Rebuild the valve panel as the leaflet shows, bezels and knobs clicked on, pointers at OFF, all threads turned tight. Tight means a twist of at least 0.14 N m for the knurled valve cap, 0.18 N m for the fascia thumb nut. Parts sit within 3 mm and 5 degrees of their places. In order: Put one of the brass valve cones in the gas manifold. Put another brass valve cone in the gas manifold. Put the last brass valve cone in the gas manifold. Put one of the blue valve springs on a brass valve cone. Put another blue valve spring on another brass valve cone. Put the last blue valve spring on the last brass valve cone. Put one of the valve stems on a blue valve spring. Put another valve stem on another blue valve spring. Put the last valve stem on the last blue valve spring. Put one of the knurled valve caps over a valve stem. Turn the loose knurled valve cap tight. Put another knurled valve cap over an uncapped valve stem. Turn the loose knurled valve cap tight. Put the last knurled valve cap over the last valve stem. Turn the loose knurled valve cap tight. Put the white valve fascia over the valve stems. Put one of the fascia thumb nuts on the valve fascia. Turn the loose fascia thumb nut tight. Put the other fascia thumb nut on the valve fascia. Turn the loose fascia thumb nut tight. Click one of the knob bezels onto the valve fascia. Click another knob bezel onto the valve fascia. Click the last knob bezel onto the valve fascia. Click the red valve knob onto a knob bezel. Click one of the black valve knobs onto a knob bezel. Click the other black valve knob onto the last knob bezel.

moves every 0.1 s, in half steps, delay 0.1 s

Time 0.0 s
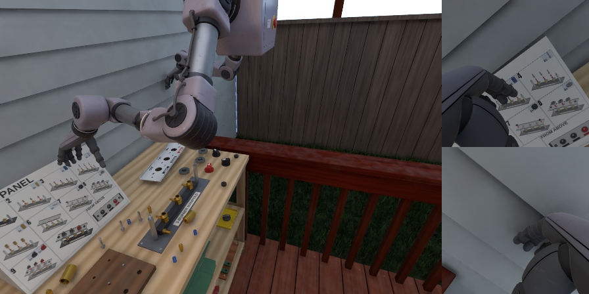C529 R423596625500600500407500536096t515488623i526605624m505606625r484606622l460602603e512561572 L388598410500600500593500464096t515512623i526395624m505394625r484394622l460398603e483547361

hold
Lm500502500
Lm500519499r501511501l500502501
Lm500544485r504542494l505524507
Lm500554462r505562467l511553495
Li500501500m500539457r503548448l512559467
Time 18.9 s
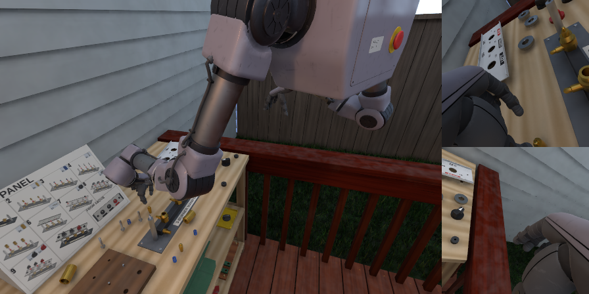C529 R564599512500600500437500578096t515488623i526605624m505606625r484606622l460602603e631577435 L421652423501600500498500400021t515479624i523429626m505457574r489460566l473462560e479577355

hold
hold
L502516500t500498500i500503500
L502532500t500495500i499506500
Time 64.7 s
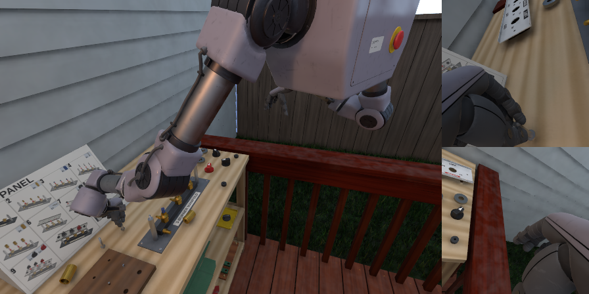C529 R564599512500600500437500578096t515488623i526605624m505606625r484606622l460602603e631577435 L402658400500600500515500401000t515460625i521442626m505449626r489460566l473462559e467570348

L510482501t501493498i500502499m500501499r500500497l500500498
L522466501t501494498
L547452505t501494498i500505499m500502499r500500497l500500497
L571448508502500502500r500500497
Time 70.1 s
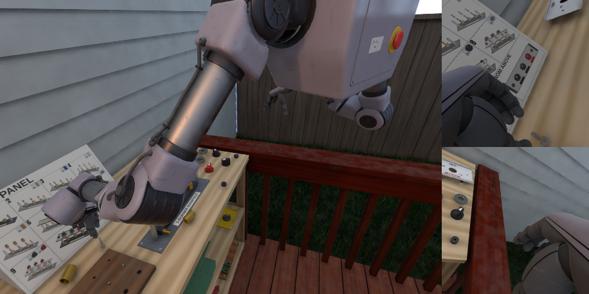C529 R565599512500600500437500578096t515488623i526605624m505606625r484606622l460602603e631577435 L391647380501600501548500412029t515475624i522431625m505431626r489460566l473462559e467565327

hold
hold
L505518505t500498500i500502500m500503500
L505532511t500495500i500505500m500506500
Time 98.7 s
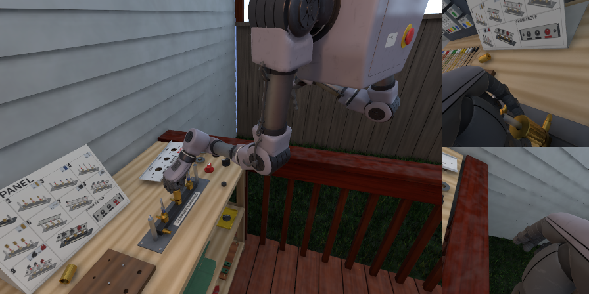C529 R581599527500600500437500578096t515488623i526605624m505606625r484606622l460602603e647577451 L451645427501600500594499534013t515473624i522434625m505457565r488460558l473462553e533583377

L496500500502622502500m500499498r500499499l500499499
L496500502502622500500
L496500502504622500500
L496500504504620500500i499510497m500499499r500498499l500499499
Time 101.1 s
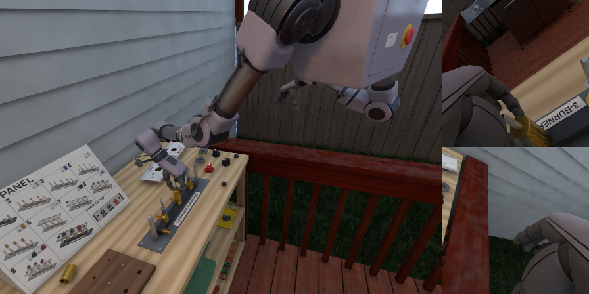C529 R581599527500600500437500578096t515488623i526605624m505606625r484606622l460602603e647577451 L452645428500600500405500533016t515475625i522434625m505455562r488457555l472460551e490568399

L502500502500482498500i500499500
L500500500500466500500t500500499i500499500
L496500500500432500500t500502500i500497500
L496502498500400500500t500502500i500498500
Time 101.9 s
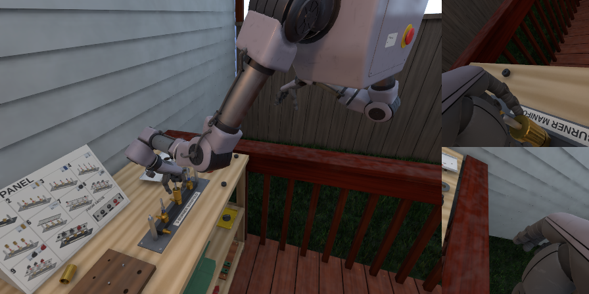C529 R581599527500600500437500578096t515488623i526605624m505606625r484606622l460602603e647577451 L450645429500600499427499432020t515479624i523430625m505456566r488458559l473461554e493575370

L498500496502376500500m500500506r500501505l500501505
L500500496502380500500i500499501m500500505r500501505
L498500498502380502500r500501504l500500502
L500500498502376502500
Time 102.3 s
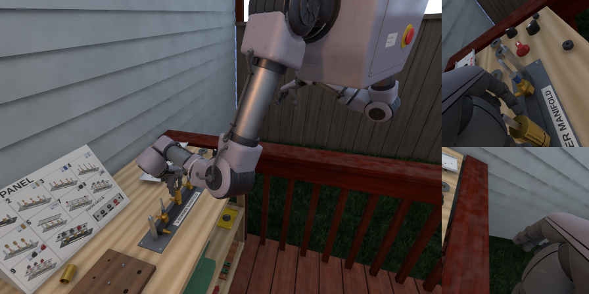C529 R581599527500600500437500578096t515488623i526605624m505606625r484606622l460602603e647577451 L450645428501600499494499400021t515479624i523428626m505457573r489459564l473462559e502578355

L502500498500378502500
L502498496500378504500
L502498498498378504500
L504500498498378502500
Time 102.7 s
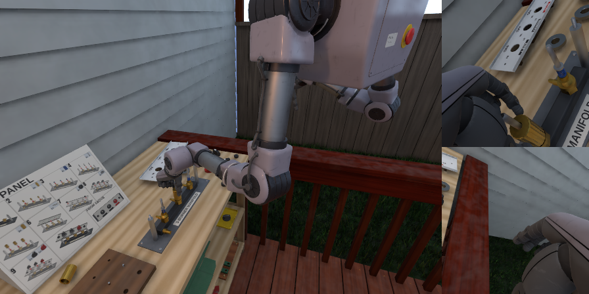C529 R581599527500600500437500578096t515488623i526605624m505606625r484606622l460602603e647577451 L450645426502600500578498438021t515479624i523429626m505457574r489460566l473462559e527583358

L502500500498378502500
L502500500498376502500
L502498502496376504500
L504498502496376502500
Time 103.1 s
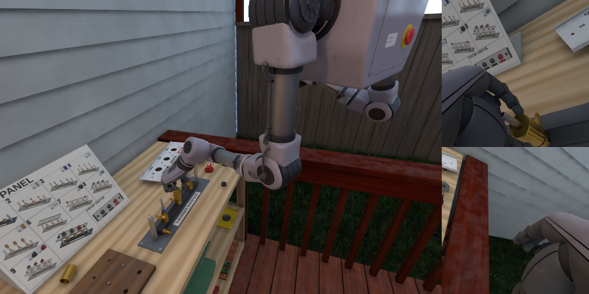C529 R581599527500600500437500578096t515488623i526605624m505606625r484606622l460602603e647577451 L451646426502600501599498517021t515479624i523429626m505457574r489460566l473462559e533583374

L504498504496376502500
L504498504496376500500
L502498504496378500500
L502496504498380498500
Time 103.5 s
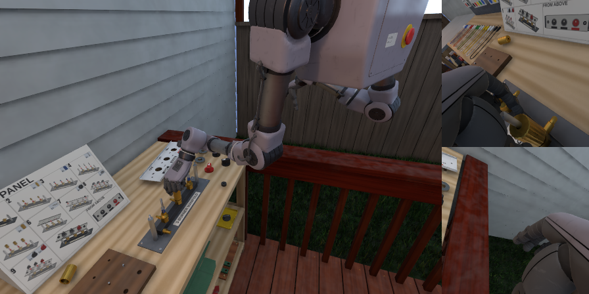C529 R581599527500600500437500578096t515488623i526605624m505606625r484606622l460602603e647577451 L452646427500600501552499586021t515479624i523429626m505457574r489460566l473462559e523580393

L500496502498376498500
L500496504498384498500
L500496502496426498500
L502498502498468496500
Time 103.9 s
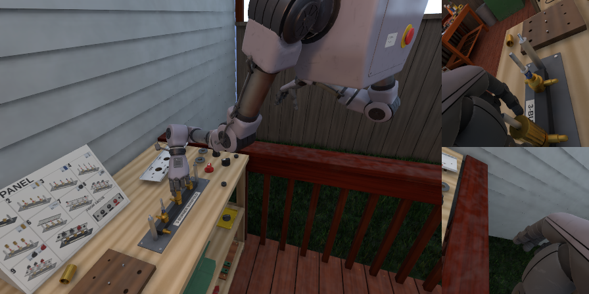C529 R580599527500600500437500578096t515488623i526605624m505606625r484606622l460602603e647577451 L452645427499600501480499598021t515479624i523429626m505457574r489460566l473462559e507574404

hold
hold
hold
hold
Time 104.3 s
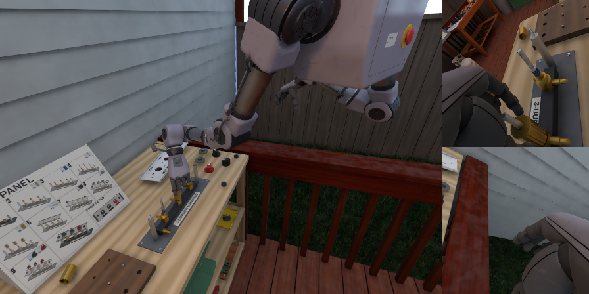C529 R581599527500600500437500578096t515488623i526605624m505606625r484606622l460602603e647577451 L452645427501600500478500598021t515479624i523429626m505457574r489460566l473462559e506573404

Lt500497500i499505500
L500500500500502500500t500495500i499506500
L500500500500504502500i499507499
L500500500500504500500t500496500i499507499
L500500500500506500500t500498500i499505499
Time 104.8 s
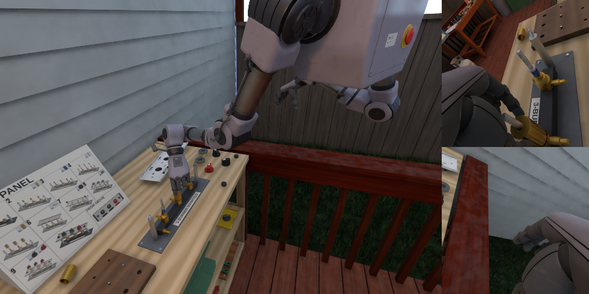C529 R581599527500600500437500578096t515488623i526605624m505606625r484606622l460602603e647577451 L452645427501600500480500598015t515475625i522434626m505457574r489460566l473462559e507573404

L498500500500512500500t501493498i500508498m500500498r500500499l500500499
L500500500500522500500t501489497i499512496m500500497r500500497l500500497
L500500498500538500500t501489497m500500497
L498500498500570502500m500500497r500500497l500500498
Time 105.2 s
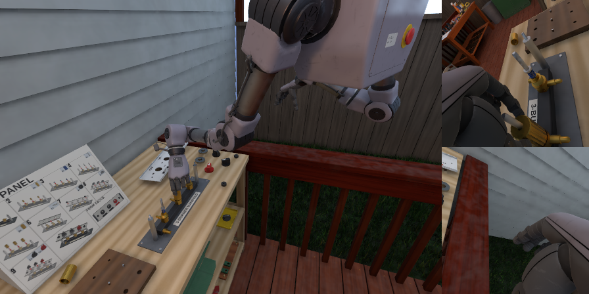C529 R581599527500600500437500578096t515488623i526605624m505606625r484606622l460602603e647577451 L452645427501600500495500600013t514474624i522435626m505457571r489459563l473462557e510575402

L498500498500600502500m500500497r500500497l500500498
L498500498500616502500m500500497l500500498
L496500498500620500500m500500497r500500497l500500498
L496500498500620502500
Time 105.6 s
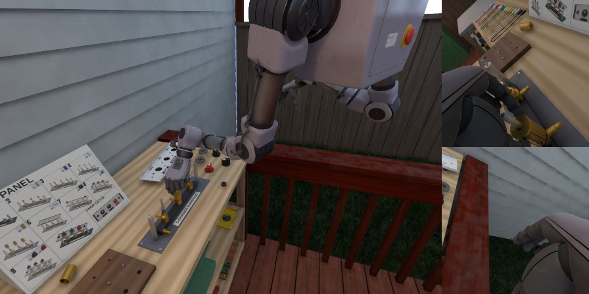C529 R581599527500600500437500578096t515488623i526605624m505606625r484606622l460602603e647577451 L452645426501600499565500576013t514474624i522435626m505457567r489459560l473462554e525581390

L496500500502620502500t502490498m500500497r500499497l500499498
L496500500502622502500
L496500500502622500500
L496500502502618500500m500499498r500499499l500499498
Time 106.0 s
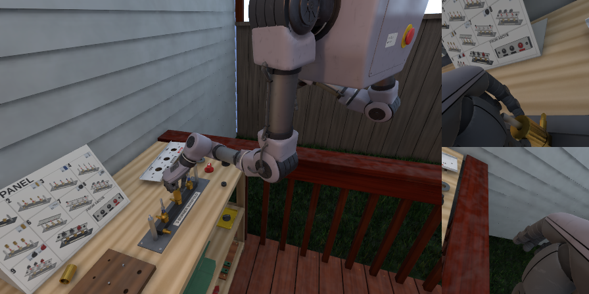C529 R581599527500600500437500578096t515488623i526605624m505606625r484606622l460602603e647577451 L451645426500600499600500502013t514474624i522435626m505457564r488459557l473461553e534583372

L496500504502622500500
L498500504502618500500
L498500504502620498500
L498500504502622498500
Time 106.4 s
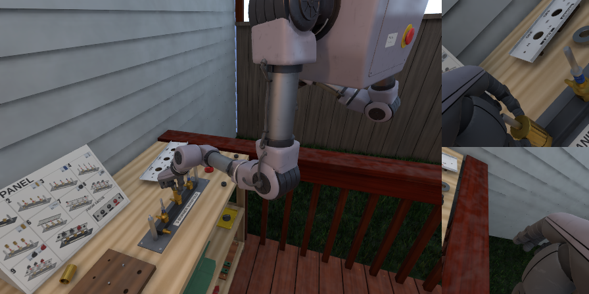C529 R581599527500600500437500578096t515488623i526605624m505606625r484606622l460602603e647577451 L450645427499600499575500434014t514474624i522435626m505456563r488458556l472461551e529583360

L501500506502622496500
L503500506500622496500
L502500504500620496500
L504500504502620496500
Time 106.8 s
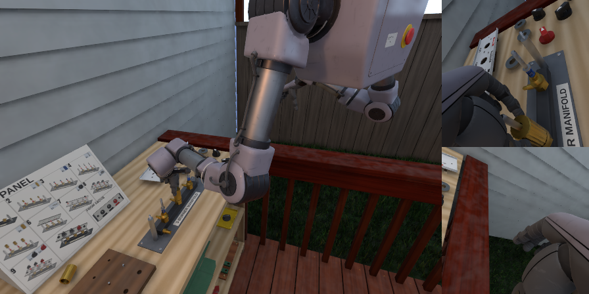C529 R581599527500600500437500578096t515488623i526605624m505606625r484606622l460602603e647577451 L450646428498600499490499400014t514474624i522435625m505456563r488458556l472461551e505578354

L504498502499622494500
L504498502500620496500
L506500501498620496500
L506500499498622496500
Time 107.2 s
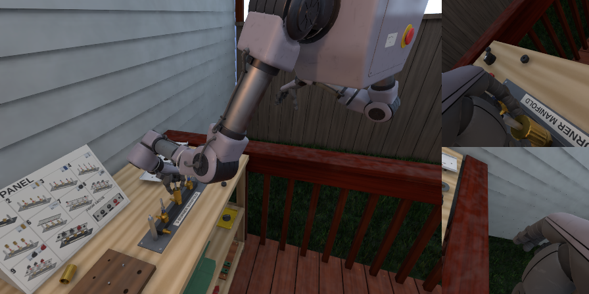C529 R581599527500600500437500578096t515488623i526605624m505606625r484606622l460602603e647577451 L450646429498600501426499433014t515474624i522435625m505456563r488458556l472461551e494576366

L506498499496622496500
L506498497496620496500
L506498497496614498500
L504496498496576498500
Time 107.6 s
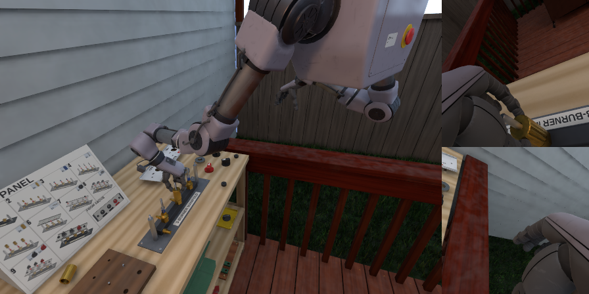C529 R581599527500600500437500578096t515488623i526605624m505606625r484606622l460602603e647577451 L452646429499600501402499520013t514474624i522435625m505456563r488458556l472461551e490570396

L502496498496532498500
L500498498
hold
hold
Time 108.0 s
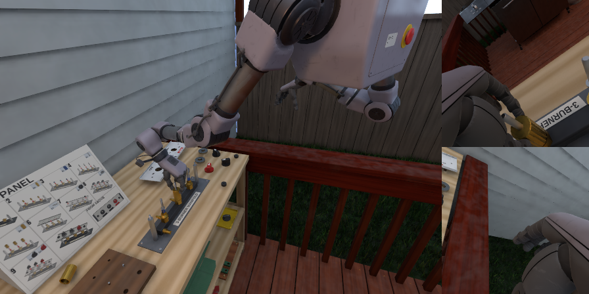C529 R581599527500600500437500578096t515488623i526605624m505606625r484606622l460602603e647577451 L452646428500600500406500533014t514474624i522435625m505456563r488458556l472461551e491568400

Lt503489498m500499500r500499499l500499500
hold
Lt501495499i499506499
L500498498500498500500t499500500i500499500m500501500r500501501l500501500
hold
L500500498500496500500t500501500
L500500500500490500500i500499500
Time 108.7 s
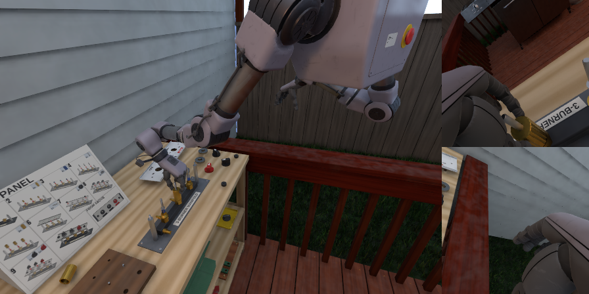C529 R581599527500600500437500578096t515488623i526605624m505606625r484606622l460602603e647577451 L452645428500600500405500533016t514476625i522434626m505456563r488458556l472461551e491569399

L498500500500476500500t501501500
L498500500500450500500t501503500i500496500
L496502500500416500500
L496502498502394500500t500502500i500497500m500500503r500501503l500501502
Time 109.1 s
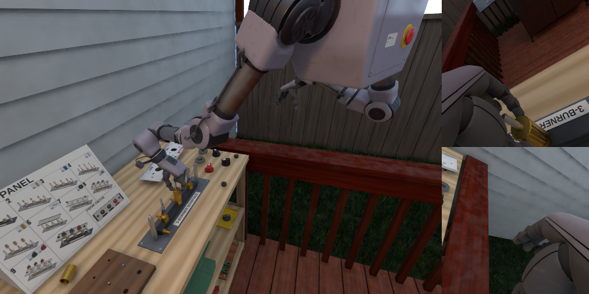C529 R581599527500600500437500578096t515488623i526605624m505606625r484606622l460602603e647577451 L452645429499600499401500515018t514477625i522432626m505456563r488458556l472461551e490569396

L496500498502386500500i500498500m500501506r500501505l500501504
L498500498502382500500m500501508r500501505l500501506
L498500500502382500500m500500506r500501505l500501505
L498500498502382502500t501499500m500500505r500501504l500500504
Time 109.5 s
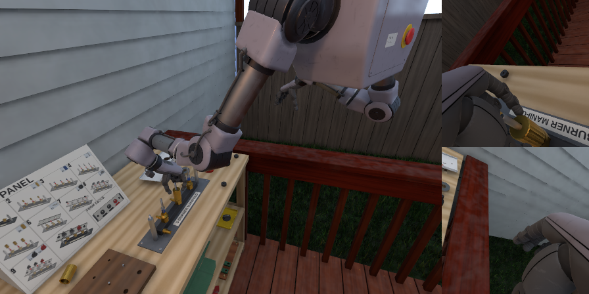C529 R581599527500600500437500578096t515488623i526605624m505606625r484606622l460602603e647577451 L450646428499600499419499442021t514479625i523429626m505457569r489459561l473462555e492575374

L498500498504384502500r500501503
L500500498504384502500m500500502r500500502
L500500496502380502500l500500501
L500500498502384502500
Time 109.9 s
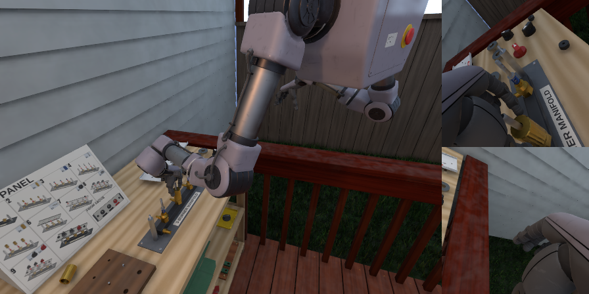C529 R581599527500600500437500578096t515488623i526605624m505606625r484606622l460602603e647577451 L450646428500600499498499400021t515479625i523429626m505457574r489460566l473462559e508579352

L500500498502382502500
L502500498500384504500
L504500498500384504500
L504500500500382504500
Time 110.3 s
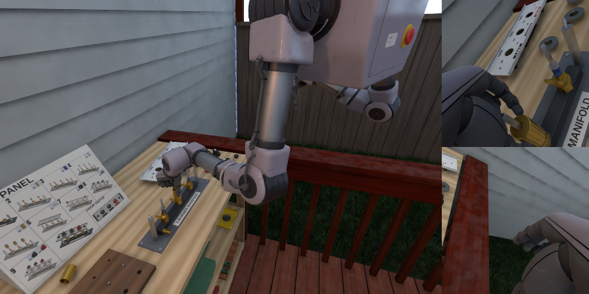C529 R581599527500600500437500578096t515488623i526605624m505606625r484606622l460602603e647577451 L450646427501600500572499430021t515479625i523429626m505457574r489460566l473462559e528583358

L504500498498382502500
L504498500498384502500
L504498502498384502500
L504498502498382502500
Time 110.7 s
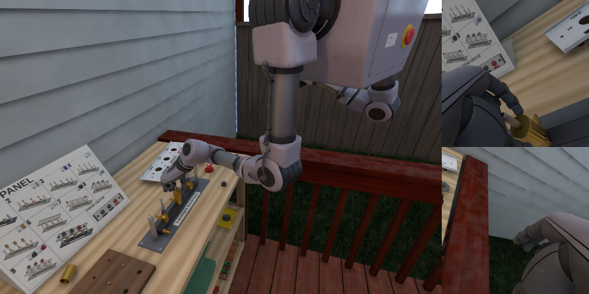C529 R581599527500600500437500578096t515488623i526605624m505606625r484606622l460602603e647577451 L451646426501600501600499506021t515478625i523429626m505457574r489460566l473462559e534583374

L502498502496384502500
L502498502496384500500
L504498504498382500500
L503498506498384500500
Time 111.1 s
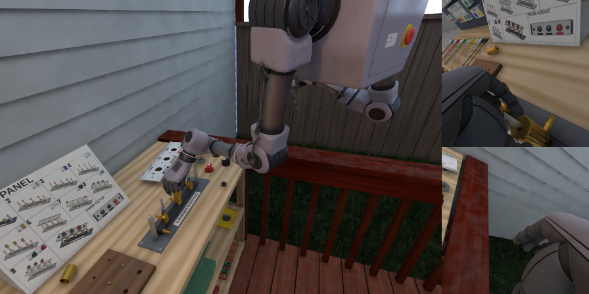C529 R581599527500600500437500578096t515488623i526605624m505606625r484606622l460602603e647577451 L451646426500600501564499577021t515478625i523429626m505457574r489460566l473462559e524580392

L502498504498382500500
L500498504498382498500
L502498504500384498500
L500496504498408498500
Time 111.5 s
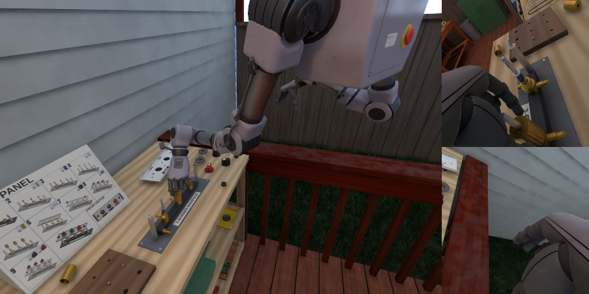C529 R581599527500600500437500578096t515488623i526605624m505606625r484606622l460602603e647577451 L452646427499600501497499600021t515478625i523429626m505457574r489460566l473462559e511575402

L500496502498450496500
hold
hold
hold
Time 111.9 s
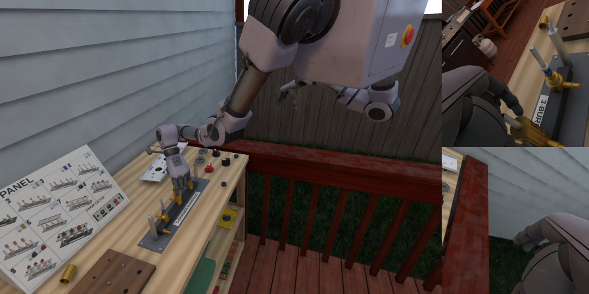C529 R581599527500600500437500578096t515488623i526605624m505606625r484606622l460602603e647577451 L452645427500600500456500590021t515478625i523429626m505457574r489460566l473462559e502571405

L500500500500502500500t500496500i500504500
Lt500495500i500505500
L502500500500504500500t500495500i500505500
Lt499500500i500505500
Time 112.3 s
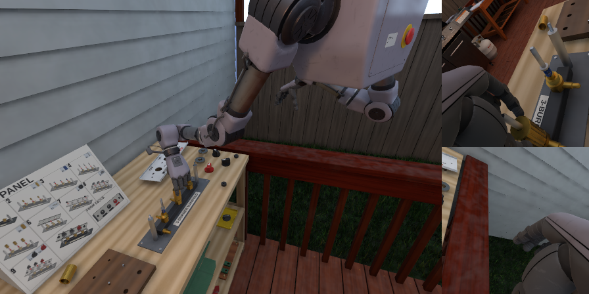C529 R581599527500600500437500578096t515488623i526605624m505606625r484606622l460602603e647577451 L452645428500600500458500591016t515476625i522433626m505457574r489460566l473462559e502571405

L500500500500506500500t500499500i500501500
L500500500500512500500t501487497i499511497m500500499r500500499l500500499
L500500500500522500500t502475492i498521492m500500497r500500497l500500497
L502502498500538500500t503472490i498525489
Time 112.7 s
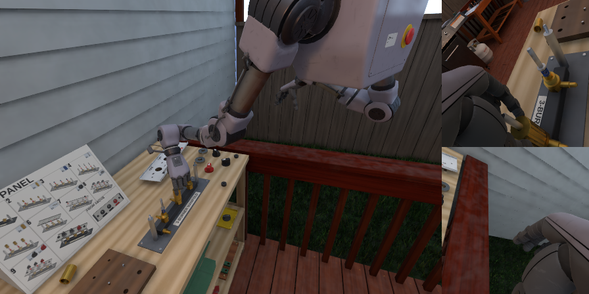C529 R581599527500600500437500578096t515488623i526605624m505606625r484606622l460602603e647577451 L452645428500600500466500594013t515474624i522435626m505457573r489460565l473462558e504572405

L500502496502568500500t503474491m500500497r500500497l500500498
L502502496502600500500t504472490i498527488m500500497r500500497l500500498
L502500496500614502500t505470489i498528487m500500497l500500498
L500500496500620502500m500500497r500500497l500500498
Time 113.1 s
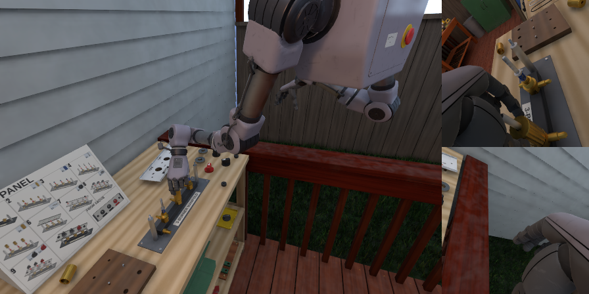C529 R581599527500600500437500578096t515488623i526605624m505606625r484606622l460602603e647577451 L452646427500600501525499597012t513473624i522436625m505457569r489460561l473462555e517578398

L500502498500620500500m500500497l500499498
L498502498500620500500t506470489m500500497r500499497l500499498
L498502498500620502500
L498500498502620502500m500499498r500499498l500499498
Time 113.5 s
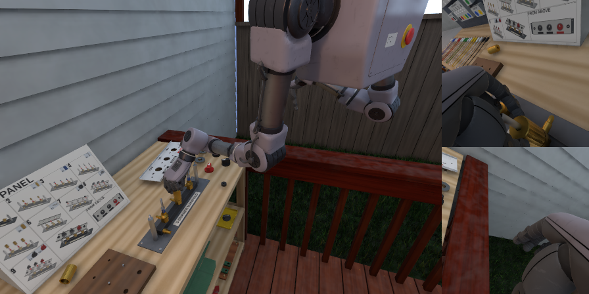C529 R581599527500600500437500578096t515488623i526605624m505606625r484606622l460602603e647577451 L451646427501600500589499546012t513473624i522436625m505457565r488459557l473461553e531583382

L498500500502618502500
L498502500502620502500
L498502500502620502500m500499499r500499499l500499499
L498500502502618500500
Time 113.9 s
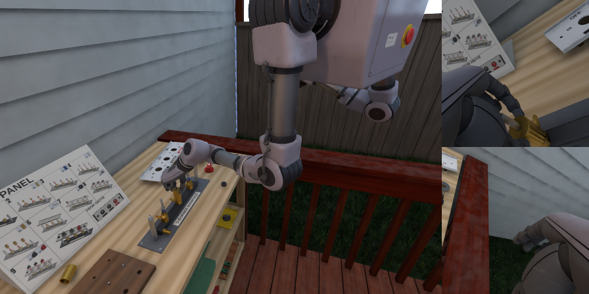C529 R581599527500600500437500578096t515488623i526605624m505606625r484606622l460602603e647577451 L450646427500600500594500465012t513473624i522436625m505455564r488458556l472460551e532583364

L498500502502620500500
L498502504502620500500
L498500504502620500500t508470488r500499500
L500500504502618498500
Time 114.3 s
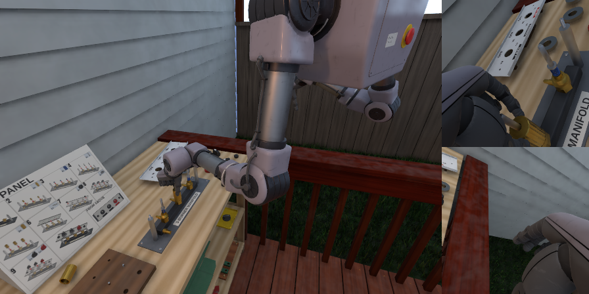C529 R581599527500600500437500578096t515488623i526605624m505606625r484606622l460602603e647577451 L450646427499600499538500408013t513473624i522436625m505455563r488457556l472460551e517581352

L501500506502622498500
L503500506502618498500
L505500505502620498500
L504500504502618498500
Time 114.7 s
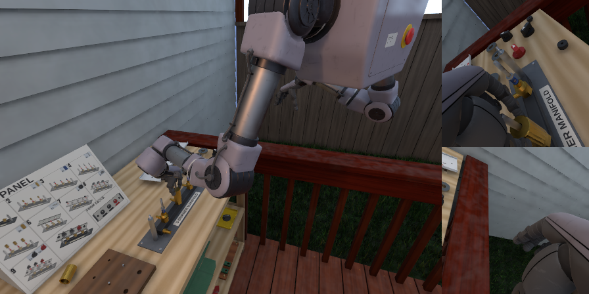C529 R581599527500600500437500578096t515488623i526605624m505606625r484606622l460602603e647577451 L450646428499600500466499406013t515473624i522436625m505455563r488457556l472460551e502578355

L504500504500602498500
L504500504500582498500
L504500502500560498500
L504500502500546498500t503470489
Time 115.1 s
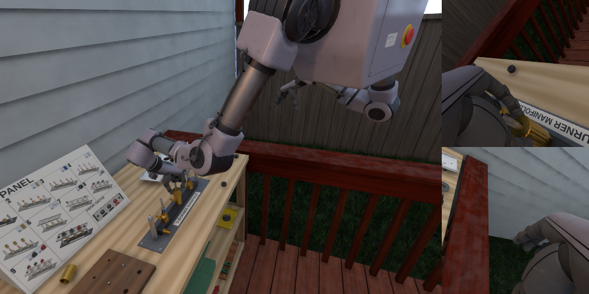C529 R581599527500600500437500578096t515488623i526605624m505606625r484606622l460602603e647577451 L451646429499600501415500447013t518473624i522436625m505455563r488457556l472460551e492575373

L504500500498538498500
L504500500498534498500
L504500500498528500500t501469489
L504500500500518500500
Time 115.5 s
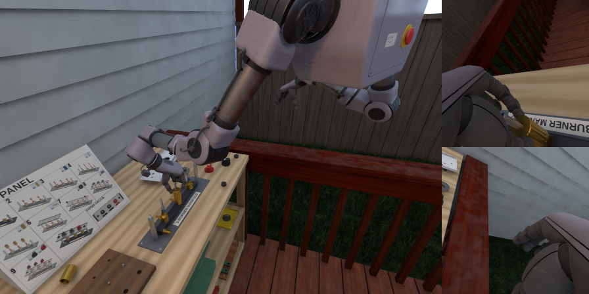C529 R581599527500600500437500578096t515488623i526605624m505606625r484606622l460602603e647577451 L451646429500600501404500472013t519474624i522436625m505455563r488457556l472460551e489572383

L502500500500500500500
Lt500469488i498527488
hold
hold
